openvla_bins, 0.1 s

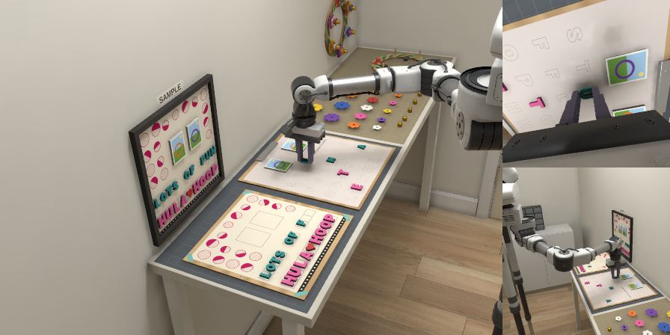R 163 -29 1673, 8 84 54, -88 -20 44, 23. Base. Camera 929, -7 -84 -54

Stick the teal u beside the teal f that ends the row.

127 135 113 128 128 128 40 128 128 128
